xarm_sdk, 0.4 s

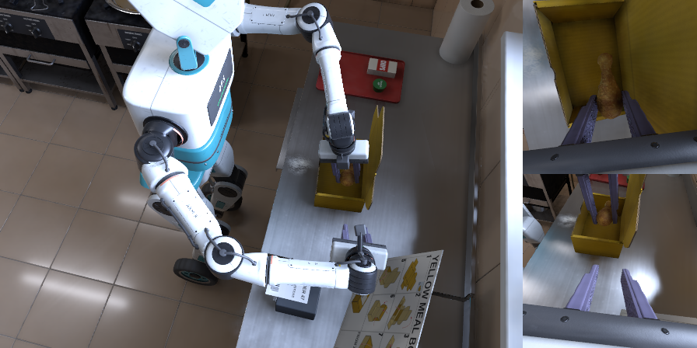R 569 -226 999, -7 71 -70, 100 9 -1, 41. L 525 -50 966, 20 2 -98, 97 9 20, 43. Base. Camera 474 -759 2185, -14 47 -87, 97 25 -2
right.set_servo_cartesian([568.5, -226.3, 998.9, -179.6, -45.7, 94.6])
right.set_gripper_position(270)
left.set_servo_cartesian([524.5, -49.8, 966.2, 168.2, -0.1, 95.3])
left.set_gripper_position(286)
base.move(0.0, 0.0, 0.0)

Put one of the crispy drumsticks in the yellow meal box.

right.set_servo_cartesian([568.5, -226.8, 998.6, -179.6, -45.8, 94.6])
left.set_servo_cartesian([528.5, -49.6, 947.7, 168.1, 0.0, 95.3])
left.set_gripper_position(278)
